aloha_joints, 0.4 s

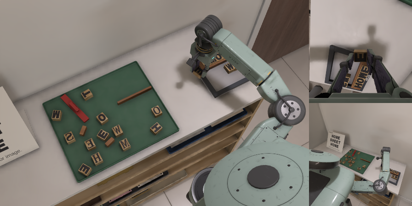R joints 88 105 -76 95 -73 102 -89, 623 -311 78, 0 1 -100, 99 16 0, 35. Torso joints 568. Base. Camera 147 267 1226, 36 -27 -89, -61 -79 -1
[1.533, 1.834, -1.327, 1.652, -1.270, 1.781, -1.550, 0.29, 0.568, 0.000, 0.000, 0.000]

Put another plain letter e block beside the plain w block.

[1.622, 1.826, -1.367, 1.515, -1.318, 1.778, -1.503, 0.00, 0.568, 0.000, 0.000, 0.000]
